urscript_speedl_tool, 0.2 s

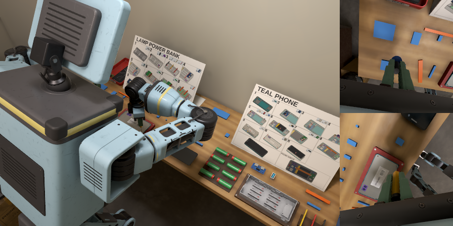R -144 976 821, -1 100 0, 13 0 -99, 13. L -387 987 1085, 0 100 0, 81 0 -59, 10. Base. Camera 1075, -1 75 67, 100 1 0

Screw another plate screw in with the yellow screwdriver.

speedl(in_tool([-0.003, 0.005, 0.001, 0.01, 0.00, -2.00]), a=5) # right
rq_move(255) # right
speedl(in_tool([0.000, 0.000, 0.000, 0.00, 0.00, 0.00]), a=5) # left
rq_move(253) # left
set_base([0.000, 0.000, 0.00])
